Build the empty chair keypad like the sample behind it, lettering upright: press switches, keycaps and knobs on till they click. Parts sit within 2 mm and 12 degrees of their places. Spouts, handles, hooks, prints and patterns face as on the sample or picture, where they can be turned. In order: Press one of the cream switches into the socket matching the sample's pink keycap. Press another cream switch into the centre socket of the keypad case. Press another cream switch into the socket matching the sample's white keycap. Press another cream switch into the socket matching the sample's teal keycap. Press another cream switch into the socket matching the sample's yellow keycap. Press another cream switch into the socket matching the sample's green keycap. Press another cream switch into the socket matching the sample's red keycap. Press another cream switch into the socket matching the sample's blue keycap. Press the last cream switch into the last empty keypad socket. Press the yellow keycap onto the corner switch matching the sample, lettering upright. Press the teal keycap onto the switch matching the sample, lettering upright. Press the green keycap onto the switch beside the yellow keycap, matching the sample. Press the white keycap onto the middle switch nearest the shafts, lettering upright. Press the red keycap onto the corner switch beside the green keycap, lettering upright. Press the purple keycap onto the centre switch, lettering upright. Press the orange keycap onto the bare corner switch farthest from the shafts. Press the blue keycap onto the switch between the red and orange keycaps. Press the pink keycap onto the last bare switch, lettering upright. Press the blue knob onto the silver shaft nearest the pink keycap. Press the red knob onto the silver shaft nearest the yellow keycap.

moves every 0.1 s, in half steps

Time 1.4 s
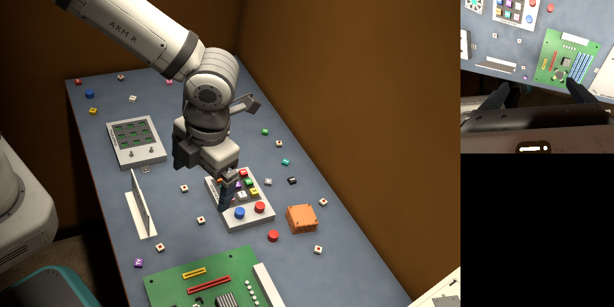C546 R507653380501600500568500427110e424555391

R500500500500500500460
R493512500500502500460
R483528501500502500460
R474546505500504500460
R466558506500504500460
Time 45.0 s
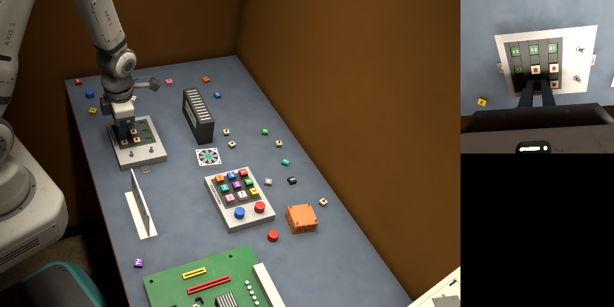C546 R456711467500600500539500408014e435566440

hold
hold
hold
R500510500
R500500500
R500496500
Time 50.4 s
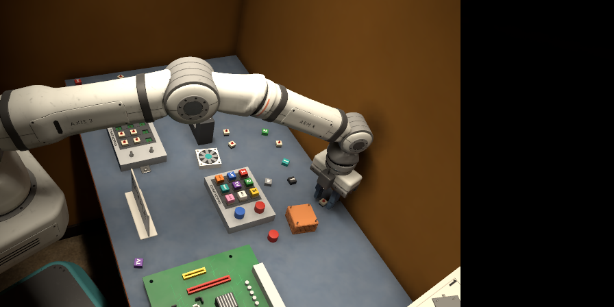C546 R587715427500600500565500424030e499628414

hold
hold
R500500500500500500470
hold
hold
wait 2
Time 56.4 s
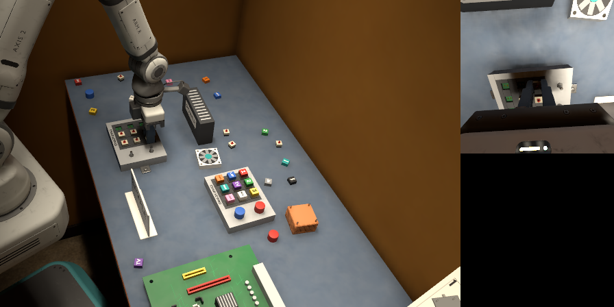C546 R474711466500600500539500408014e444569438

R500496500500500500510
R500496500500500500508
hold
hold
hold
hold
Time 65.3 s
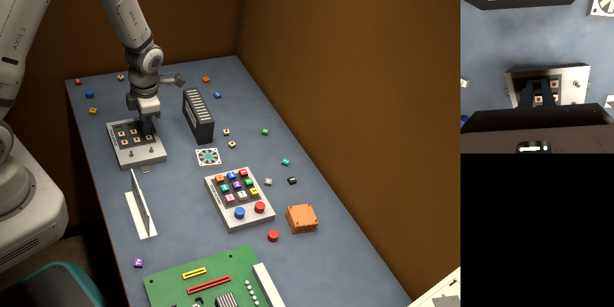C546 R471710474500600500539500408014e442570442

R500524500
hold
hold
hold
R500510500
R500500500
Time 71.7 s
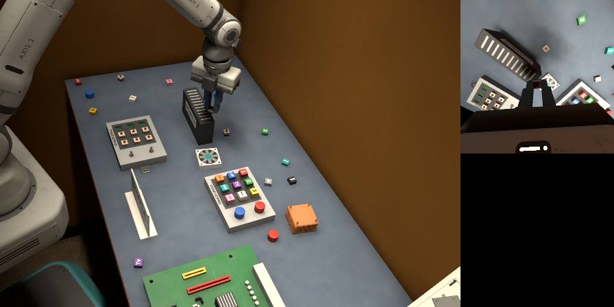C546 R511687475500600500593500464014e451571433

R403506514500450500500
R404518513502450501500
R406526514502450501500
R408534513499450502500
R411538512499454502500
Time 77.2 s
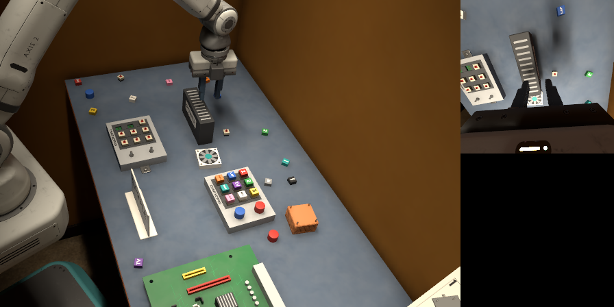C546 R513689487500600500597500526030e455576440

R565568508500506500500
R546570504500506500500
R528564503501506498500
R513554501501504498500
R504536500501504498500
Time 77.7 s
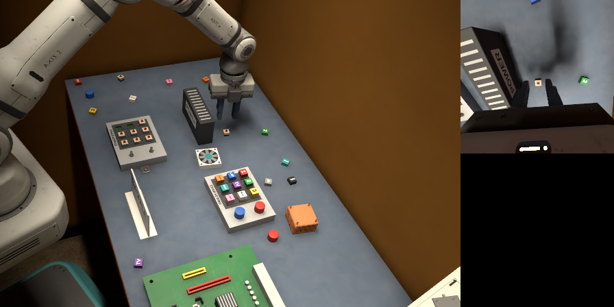C546 R525706488500600500598500520030e467590445

R500516500
hold
hold
R500500500
R502502492
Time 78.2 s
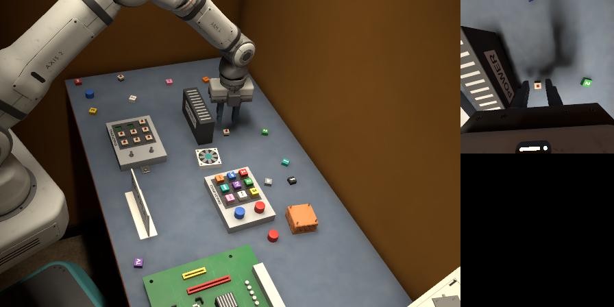C546 R525709488500600500598500519030e467591446

R504506477500498500500
R505516473
R502528485
R500530496
R500522500
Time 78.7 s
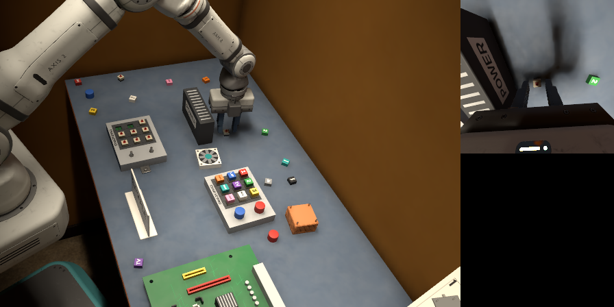C546 R526714484500600500598500520030e470592445

R500510500
hold
R500500500
R498500499500500500470
hold
hold
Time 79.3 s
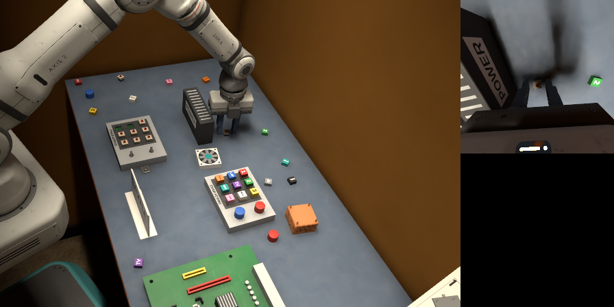C546 R526715484500600500598500520030e470593445

hold
hold
hold
hold
hold
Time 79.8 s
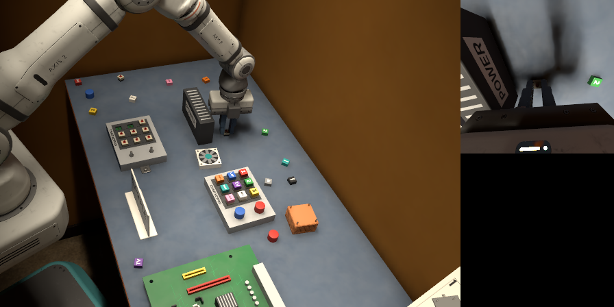C546 R526715484500600500598500520014e470593445

hold
hold
R500486500
R500470500
R498454499500498500500
R496444500500496500500
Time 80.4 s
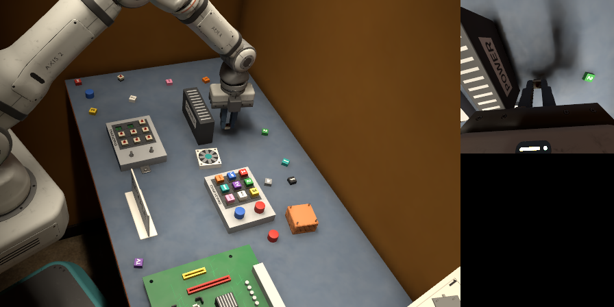C546 R525708484500600500598500521014e468590444

R487428499500494500500
R473418498500494500500
R449418495500494500500
R430428493499494502500
R414448493499494502500
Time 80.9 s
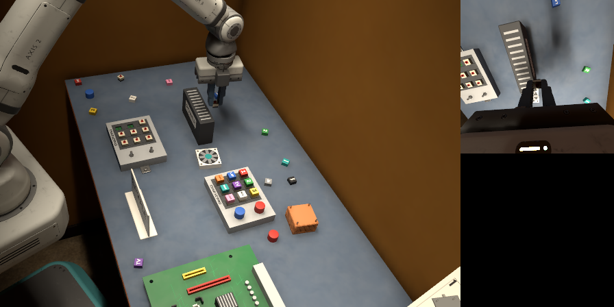C546 R513688483500600500596500526014e455576438

R405468492499494502500
R398488491500494500500
R397502490500494500500
R397516490499492502500
R398526491499492502500
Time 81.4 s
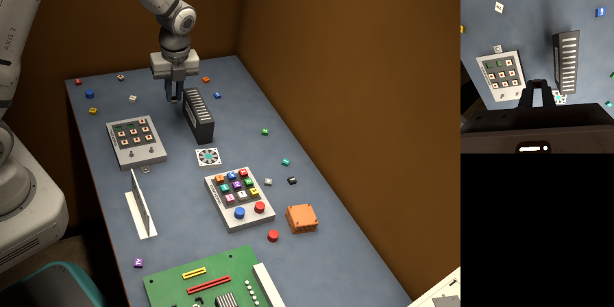C546 R485688480500600500595500533014e439565434

R400534492502494501500
R406540490502494501500
R416546492499494502500
R430548493499494502500
R449546495500494500500
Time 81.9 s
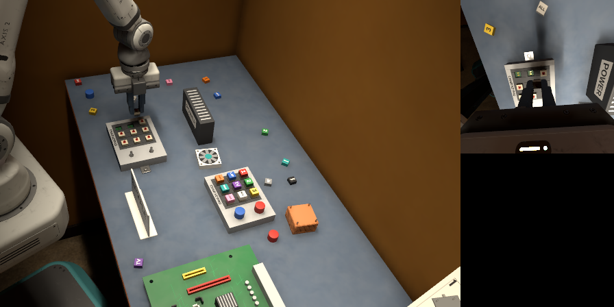C546 R463700478500600500593500538014e432564437

R470542496
R487534499
R496526500
R500512500
hold
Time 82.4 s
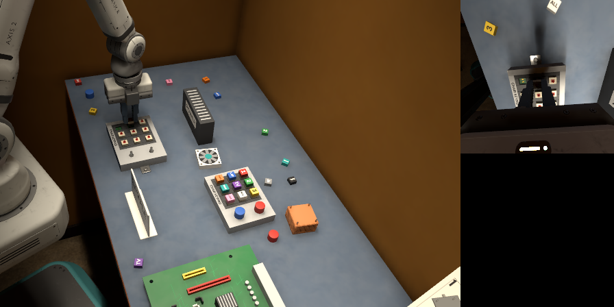C546 R460707478500600500592500539014e434567442

R500500500
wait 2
R500506500
R500514500
R500518500
R500518500
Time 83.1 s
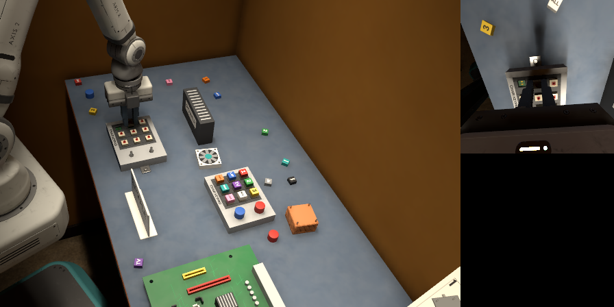C546 R460710478500600500592500539014e435568444

R501512498
R500508500
hold
hold
R500510500
R500516500
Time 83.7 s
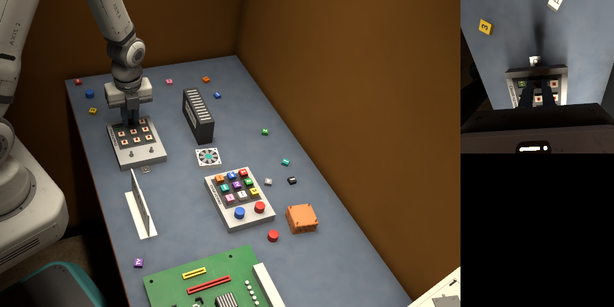C546 R460710478501600500592499539014e436569444

R500520500
R500524500
R500526500
hold
hold
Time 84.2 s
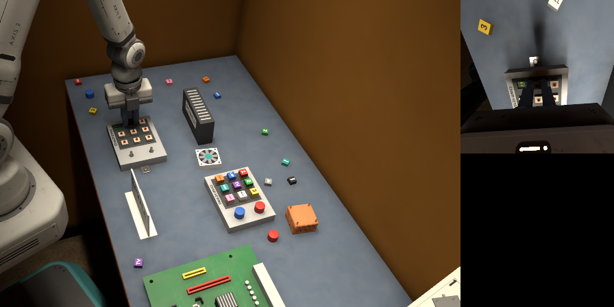C546 R460711478501600500592499539014e436569445

R500510500
R500500500
R500496500
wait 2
R500496500500498500510
R500496500500498500508
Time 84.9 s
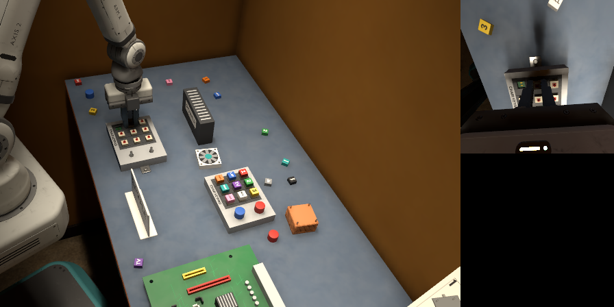C546 R460711478500600500592500539016e436569445

hold
hold
R500494500
R500482500
R497474510502498501500
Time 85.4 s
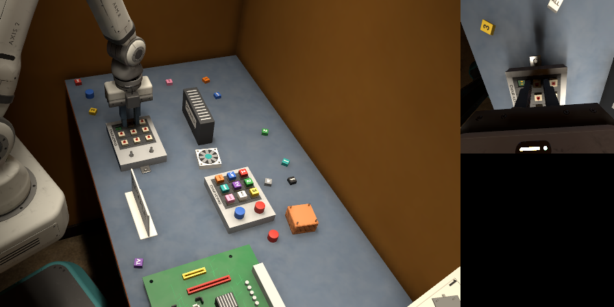C546 R460709478500600500592500539022e435568443

R492472525502492501500
R487476548502486501508
R481486568502482501500
R479494583503480502500
R476498591503480502500
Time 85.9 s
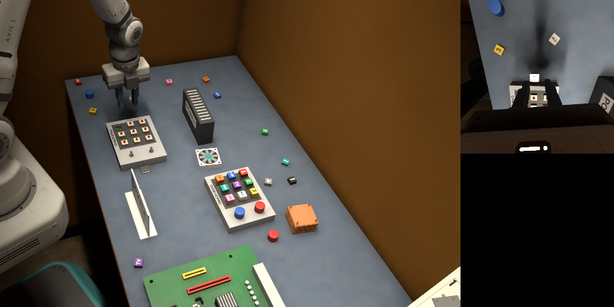C546 R456703492499600502586500551030e431568446

R475500597503482502500
R472504597502482504500
R475504597504480505500
R475504597505480503500
R476504591503480502500
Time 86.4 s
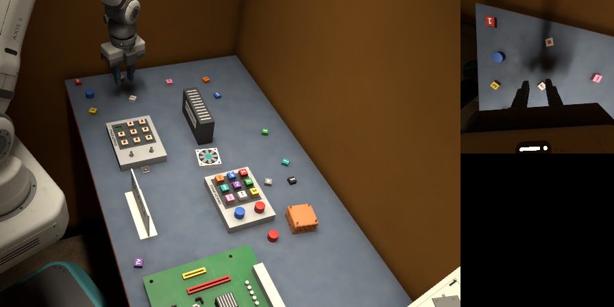C546 R449704518496600504575500566030e428576459

R477504582503480502500
R481502568503482502500
R484500554503486502500
R490500536503490502500
R497500517502496501500
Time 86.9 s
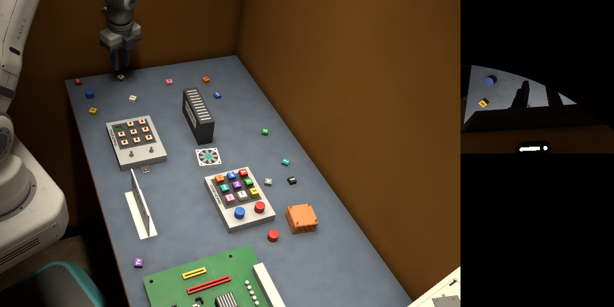C546 R445705535494600505565500576030e427583468

hold
hold
hold
R499520497498502496500
R498540496496504495500
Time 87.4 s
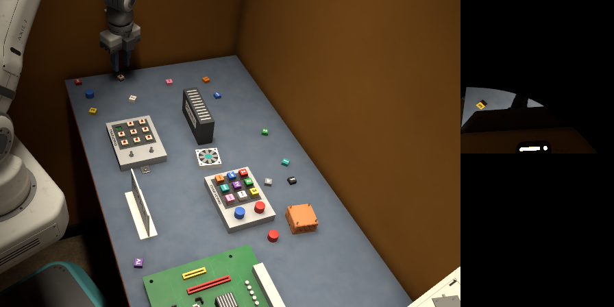C546 R444707535495600504565500576030e427584469

R497546498
R498538499
R501526498
R500516500
R500506500
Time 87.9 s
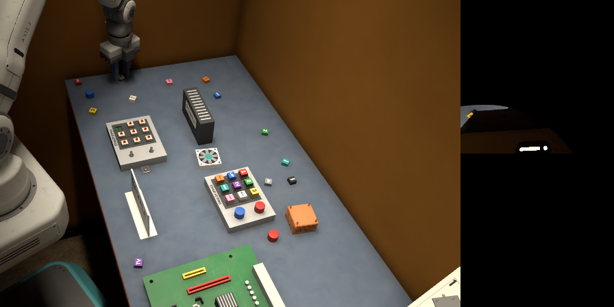C546 R444715535496600504566500575030e427589473

hold
R500500500498500499470
hold
hold
hold
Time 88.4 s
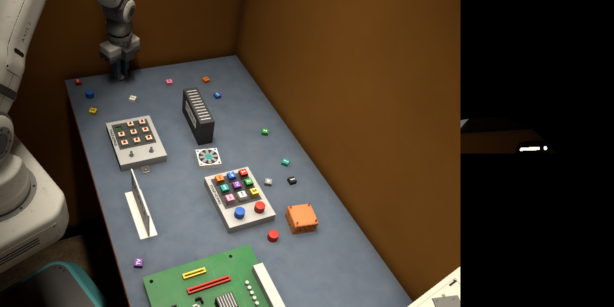C546 R444715535496600503566500575014e427589473

hold
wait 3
R500486500
R500472496
R503466479500506500500
R506468459500512500500
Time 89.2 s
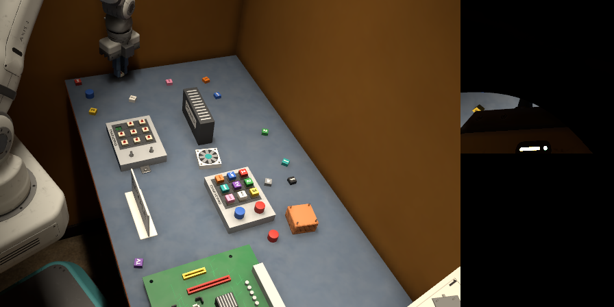C546 R444711533496600503567500574014e427585470

R509470438500516500500
R510474420500518500500
R513478408500518500500
R513482403500518500500
R513484400500518500500
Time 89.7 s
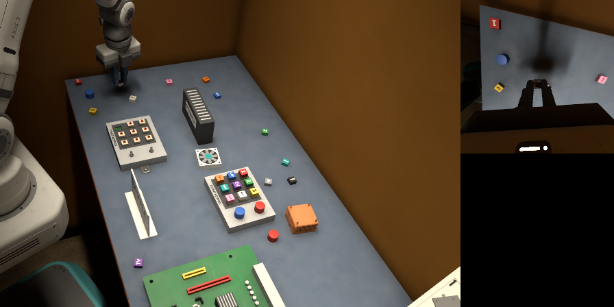C546 R448704512497600505578500562014e427573456

R514486399498520499500
R514490399497520501500
R513494400497518501500
R513496408500518500500
R511500418500518500500
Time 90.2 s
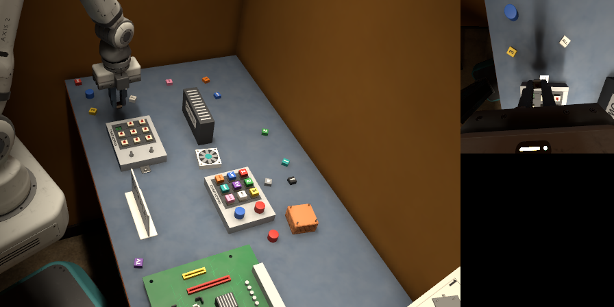C546 R451702486497600505588500547014e428564441

R509508433498516499500
R507516453498512499500
R503522476
R501522491500502500500
R500514500
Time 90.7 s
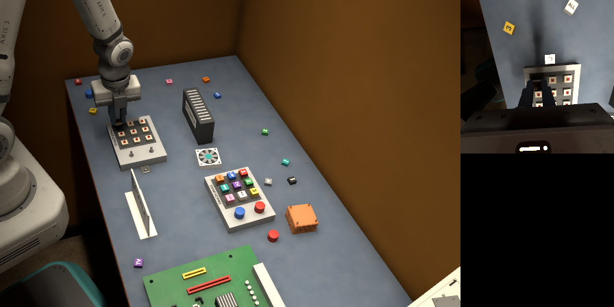C546 R453706475498600505592500539014e431564439

hold
hold
R500506500
R500512500
R500518500
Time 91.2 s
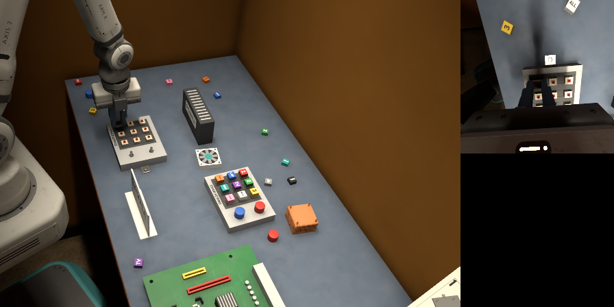C546 R453708475498600505592500539014e432565440

R498520499
R500514500
hold
hold
R500512500
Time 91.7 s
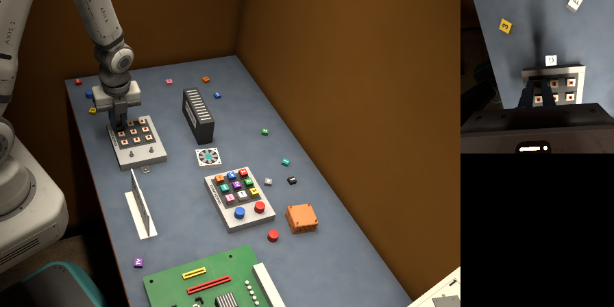C546 R453710475498600505592500539014e433566442

R500516500
R500522500
R500526500
hold
hold
R500510500
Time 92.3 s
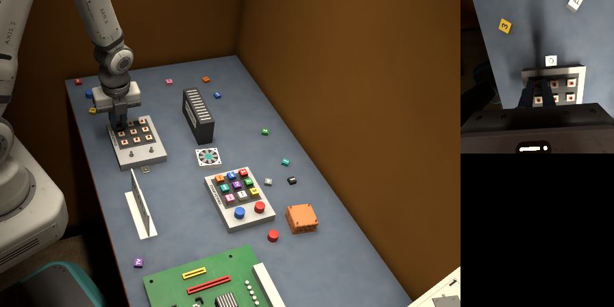C546 R453711475498600505592499539014e434567443

R500500500
R500498500
R500496500
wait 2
R500496500500500500510
R500496500500500500508
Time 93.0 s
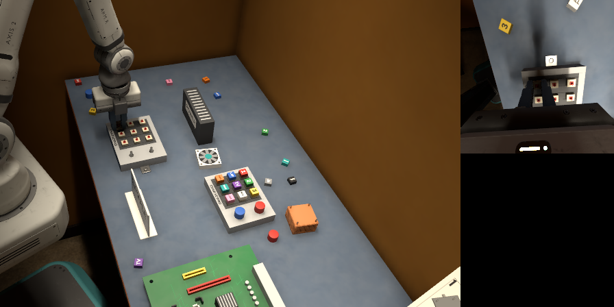C546 R453711475498600505592500539015e433567442

hold
hold
R500494500
R500482500
R493474503500494500500
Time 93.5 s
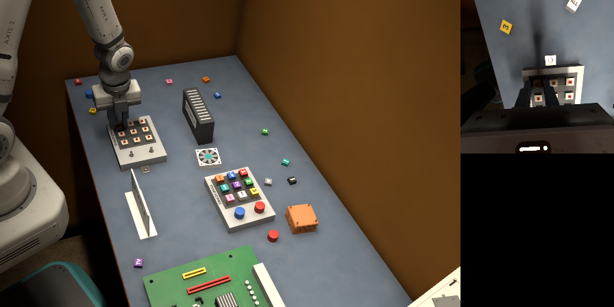C546 R453709475498600505592500539022e432565441

R488474509500484500500
R477482519498472499510
R465494531498462499500
R454504538498450499500
R449510542497440498500
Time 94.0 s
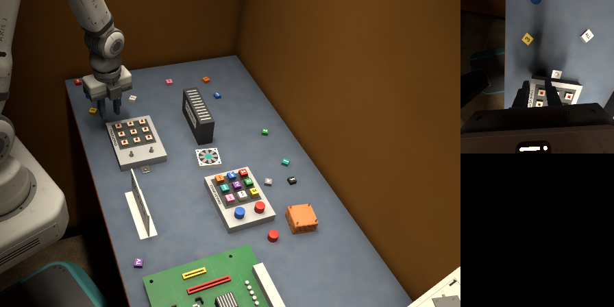C546 R445705481498600503577500564032e426564442

R448512541497436498500
R447512543498436499500
R450512540498440499500
R455510536501448498500
R462508529501460498500
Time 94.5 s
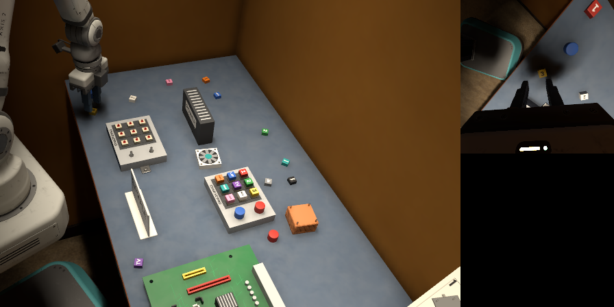C546 R432708492500600500530500595032e419568451

R470504524500472500500
R481502517500482500500
hold
hold
R500500500
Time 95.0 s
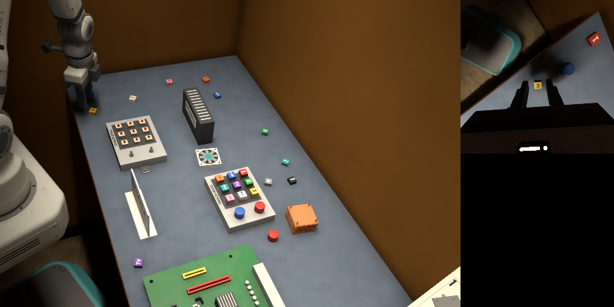C546 R427709495500600500516500599032e417569453

hold
hold
R516508496
R529518494
R524528495
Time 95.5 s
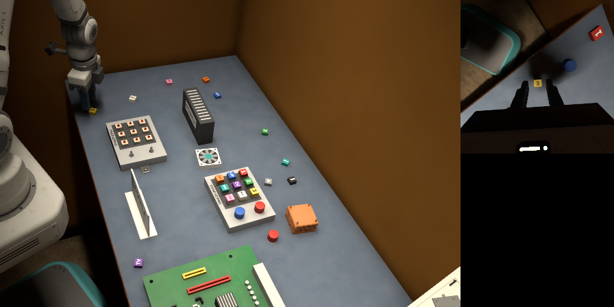C546 R430711495500600500516500599032e419570454

R508532498
R500526500
R500516500
R500508500
hold
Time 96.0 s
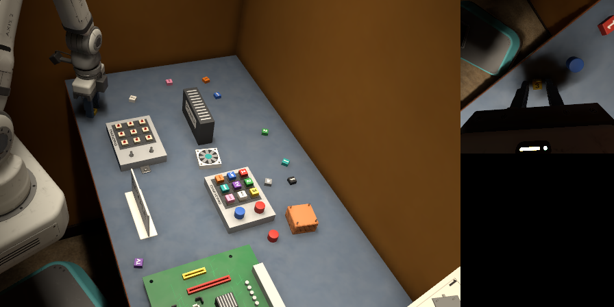C546 R432717495500600500516500599032e421573459

hold
R500498500500500500468
hold
R500500500
hold
hold
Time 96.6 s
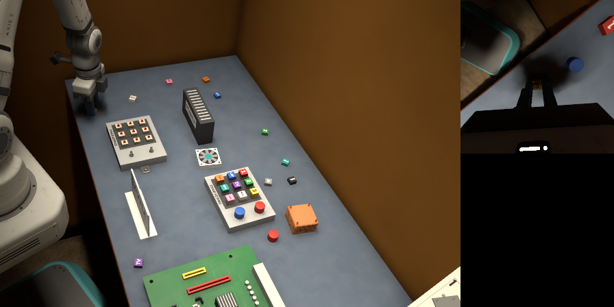C546 R432717495500600500516500599017e421573459

hold
hold
hold
R500486500
R500474500500502500500
R508470495500514500500
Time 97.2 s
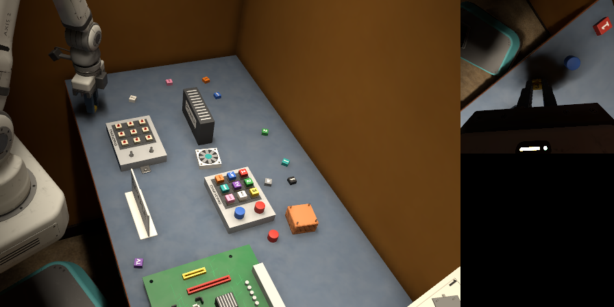C546 R432713495500600500518500598017e420572457

R516474489500528500500
R526476483500542500500
R533478476500554500500
R540478472498570499500
R545480471498580499500
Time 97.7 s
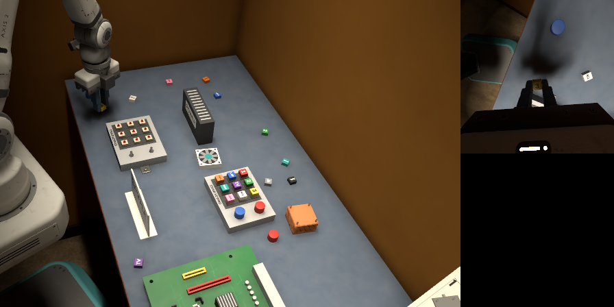C546 R440707489500600500563500577017e423567449

R546482469500586500500
R547484468500586500500
R547486468498586499500
R546486469498586499500
R545488468499586497500
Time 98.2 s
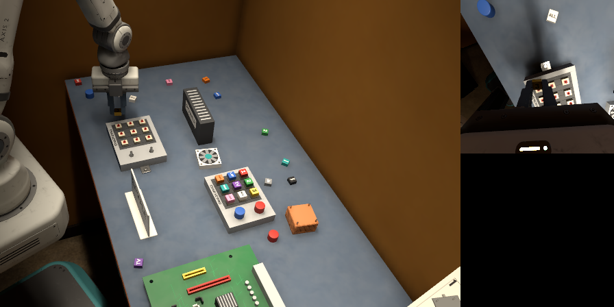C546 R453703480500600500600500508017e428565441

R546488467499586497500
R547488468500586500500
R548490470500586500500
R548492470498586499500
R546494469498582499500
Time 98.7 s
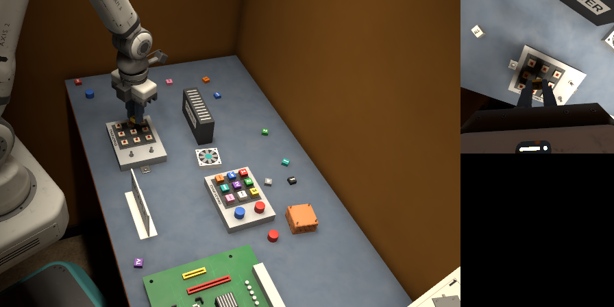C546 R466700472500600500575500434017e433563435

R543498470500570500500
R540502472501558498500
R528508480498544499500
R520512486498530499500
R511518493500516500500
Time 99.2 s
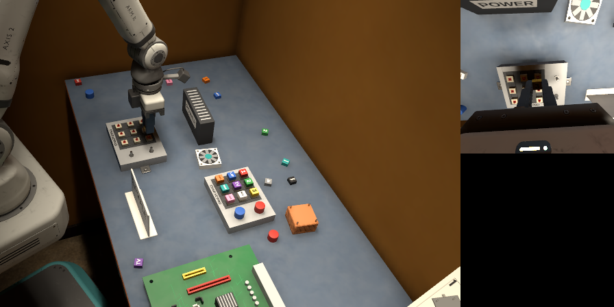C546 R474702466500600500540500408017e438564433

R504520498
hold
hold
R498500499
hold
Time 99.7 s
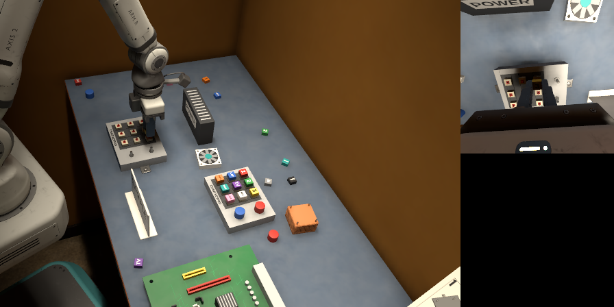C546 R474705466500600500539500408017e440566434

hold
R500506500
R500512500
R500518500
R500520500
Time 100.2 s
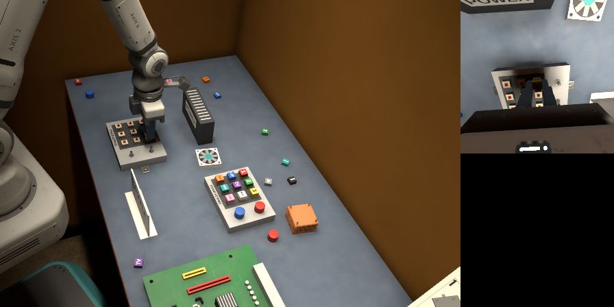C546 R474708466500600500539500408017e442567436

R500514500
hold
hold
R500512500
R500516500
R500520500
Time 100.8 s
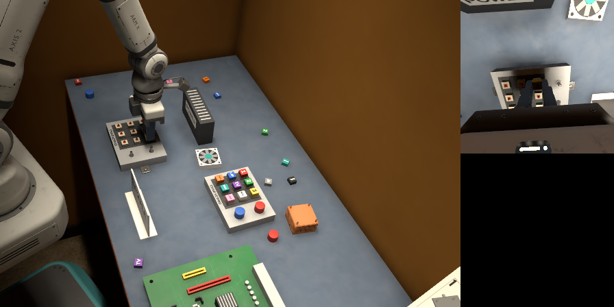C546 R474708466500600500539500408017e443568436

R500524500
R500526500
hold
hold
R500512500
R500500500
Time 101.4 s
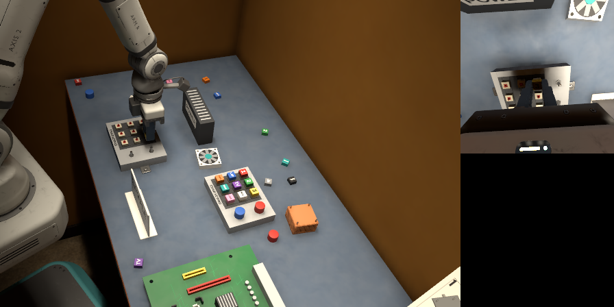C546 R474708466500600500539500408017e443568436

R500498500
hold
hold
R500496500500500500510
R500496500500500500506
hold
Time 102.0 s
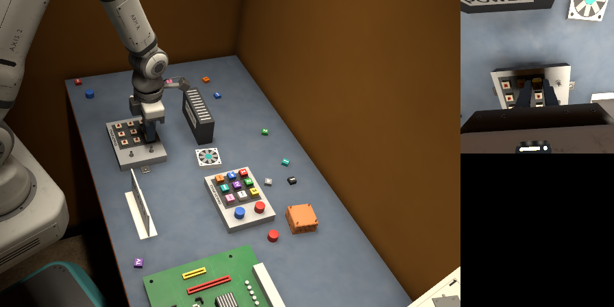C546 R474708466500600500539500408023e442567436

hold
R500494500
R500482500
R507468500500496500500
R519458500500490500500
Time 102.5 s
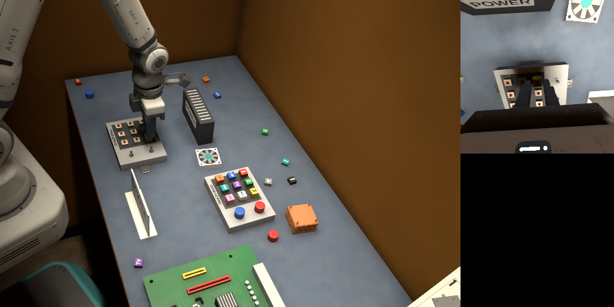C546 R475704466500600500540500408023e440565434

R542458500500486500509
R567462498500482500500
R588470497500480500500
R602478498500478500500
R607486496500478500500
